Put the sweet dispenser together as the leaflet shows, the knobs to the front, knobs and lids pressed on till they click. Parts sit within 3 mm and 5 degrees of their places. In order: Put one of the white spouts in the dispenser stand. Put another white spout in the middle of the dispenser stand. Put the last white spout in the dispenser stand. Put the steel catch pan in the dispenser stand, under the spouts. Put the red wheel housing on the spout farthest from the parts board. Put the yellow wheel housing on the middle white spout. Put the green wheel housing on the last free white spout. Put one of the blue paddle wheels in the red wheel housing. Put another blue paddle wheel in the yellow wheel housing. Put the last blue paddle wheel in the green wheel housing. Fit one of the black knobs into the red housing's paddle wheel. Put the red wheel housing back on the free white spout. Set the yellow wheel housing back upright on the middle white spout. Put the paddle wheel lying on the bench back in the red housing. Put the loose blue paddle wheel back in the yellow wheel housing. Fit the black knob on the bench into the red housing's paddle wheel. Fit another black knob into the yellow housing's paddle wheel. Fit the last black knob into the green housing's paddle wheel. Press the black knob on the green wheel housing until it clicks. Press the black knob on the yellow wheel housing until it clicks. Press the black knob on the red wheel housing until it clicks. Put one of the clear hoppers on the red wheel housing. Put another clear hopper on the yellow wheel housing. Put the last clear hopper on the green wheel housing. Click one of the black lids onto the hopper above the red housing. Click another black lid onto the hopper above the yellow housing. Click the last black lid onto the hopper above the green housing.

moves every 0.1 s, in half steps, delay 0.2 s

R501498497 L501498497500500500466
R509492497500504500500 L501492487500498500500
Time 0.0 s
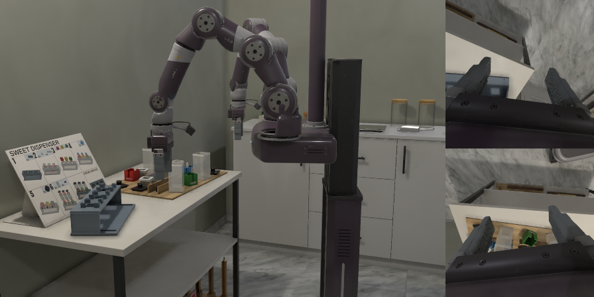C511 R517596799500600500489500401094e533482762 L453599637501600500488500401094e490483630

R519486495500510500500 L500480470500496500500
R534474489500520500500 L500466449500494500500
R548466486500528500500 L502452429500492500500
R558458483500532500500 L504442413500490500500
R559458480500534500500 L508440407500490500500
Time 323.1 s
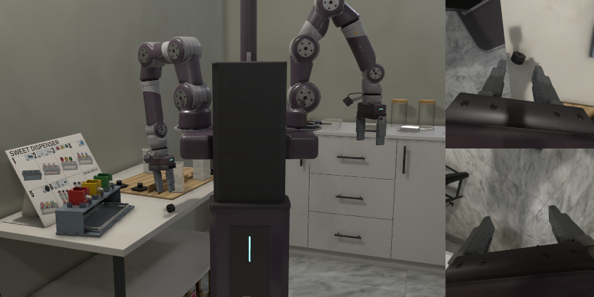C511 R626580675500600500463500593094e587465677 L448633709515598492423517561046e437507715

L520534506502524493500
L514534503500514494500
L507522502500506497500
hold
hold
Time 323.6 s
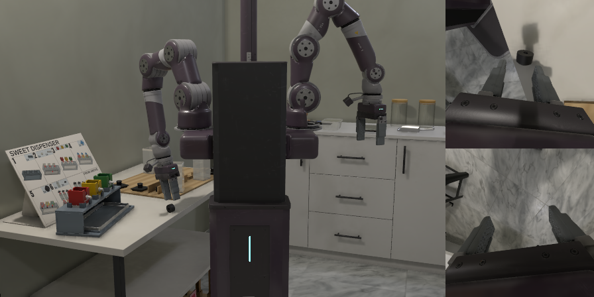C511 R626580675500600500463500593094e587465677 L452641710520597489437522575046e437516720

hold
L501508501500496500500
L503518503500492500500
L501526501500490500500
L500530503501492501500
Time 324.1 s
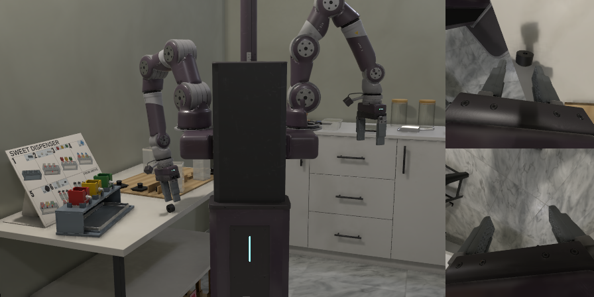C511 R626580675500600500463500593094e587465677 L453643710520597490435521573046e437518720

L500528500501494501500
L500522500500498500500
L500514500
L499510501
hold
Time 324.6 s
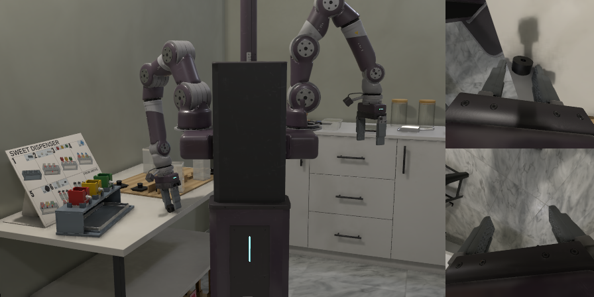C511 R626580675500600500463500593094e587465677 L453650710521597490432521570046e437524720

L500502500
hold
hold
hold
L500502500500500500477
hold
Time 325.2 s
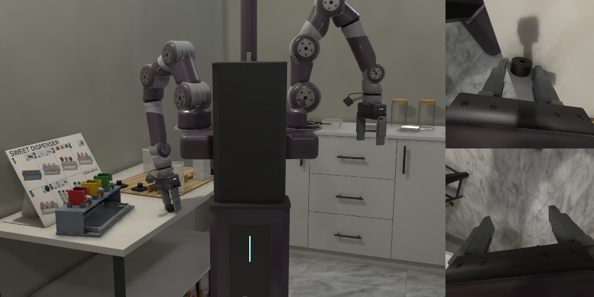C511 R626580674500600500463500593094e587465677 L453650710520598491432521570045e437525720

hold
hold
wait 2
L500480500
L497458497
L484436485500506503500
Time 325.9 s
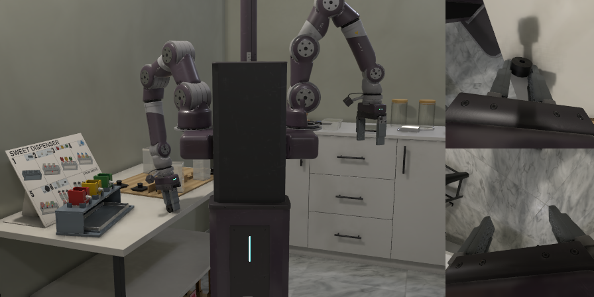C511 R626580675500600500463500593094e587465677 L453650710520598491432521570031e437523719

L470422471500514506500
L452422454500524508500
L440432441497532511500
L434444435494536511500
L434456435491536511500
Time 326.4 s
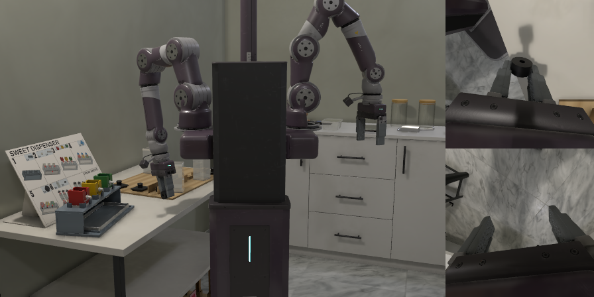C511 R626580675500600500463500593094e587465677 L445633704514599490441516579031e434504710

L436466437488538511500
Re500498500 L436470437486538508500e451476474
L436474437483538505500
L437480438480536502500
L434484435479536501500
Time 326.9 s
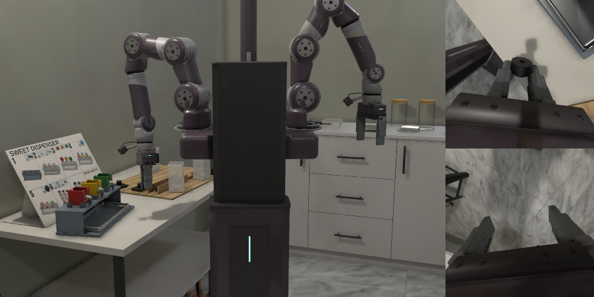C511 R626580674500600500463500593094e587465677 L428622688502598481468519593031e422496699

L433486434477534496500
L430488431478532491500
L429494430478530488500
L426504429478528488500
L425514434479524487500
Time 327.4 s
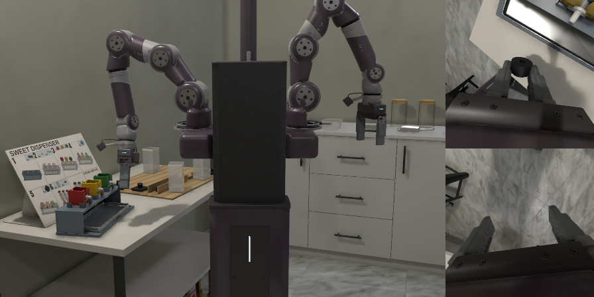C511 R626580674500600500463500593094e587465677 L410619671498594465499535594031e410496690

L438524451486516491500
L460528472493508496500
L481520488
hold
L501498501499502501500
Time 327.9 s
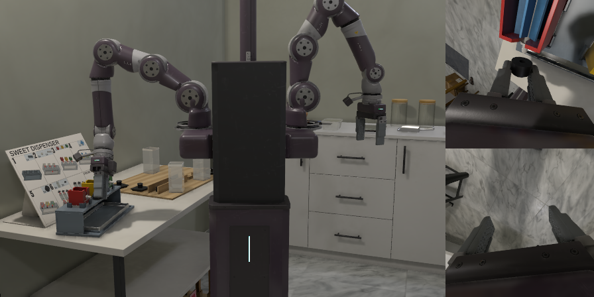C511 R625580674500600500463500593094e587465677 L396625658500589454516545588031e403504684

hold
hold
L499498501501502501500
L500498503501502504500
L500498503501502504500
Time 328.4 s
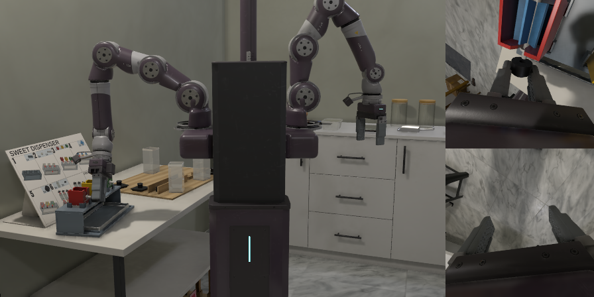C511 R626580674500600500463500593094e587465677 L395625658499589454516546587031e403504685

L500498503501502504500
L498498504500502503500
L497498503500502503500
hold
hold
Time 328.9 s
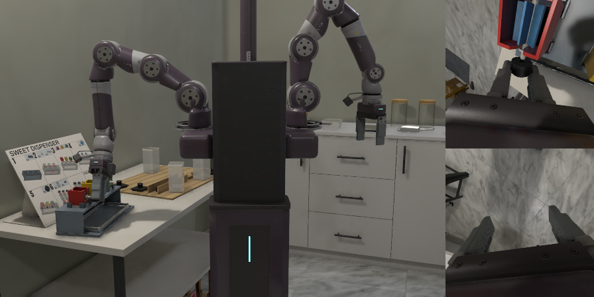C511 R626580674500600500463500593094e587465677 L395625659495589455517545587031e404504685

hold
L499498501
L496498501
L496498501
L496498501
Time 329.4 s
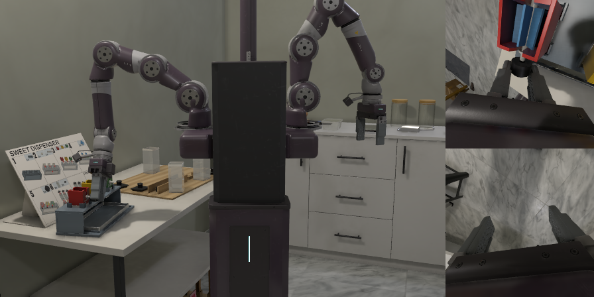C511 R626580674500600500463500593094e587465677 L394625659495589455517545588031e404504685

L494498503
L494500503
L496500501
L499498501
hold
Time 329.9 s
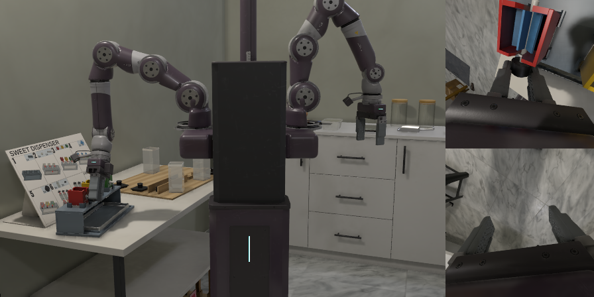C511 R625580674500600500463500593094e587465677 L392625659495589455517545588031e403504685

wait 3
L499498501
L494498503
L491498503
L493498501
hold
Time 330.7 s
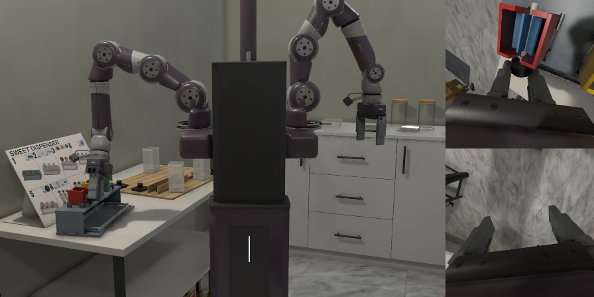C511 R626580674500600500463500593094e587465677 L391625659495589455517545588031e403504685

hold
L501498501
hold
hold
hold
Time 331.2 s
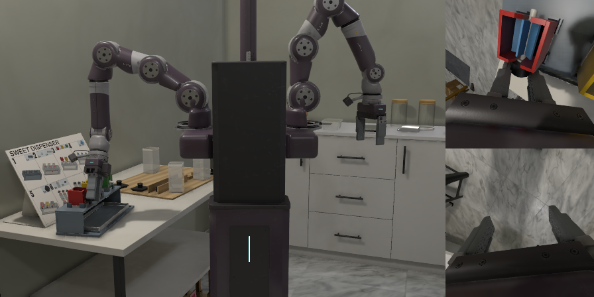C511 R625580674500600500463500593094e587465677 L390625659495589455517545588031e403504685

L501498501500500500515
hold
hold
hold
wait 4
L503490506
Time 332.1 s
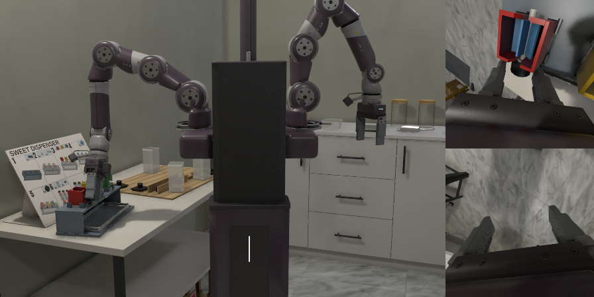C511 R625580674500600500463500593094e587465677 L390625659495589455517545588046e403504685

L505476512
L508458517
L511446520
L513440529500494503500
L517438542503484509500
L516450540504482510500
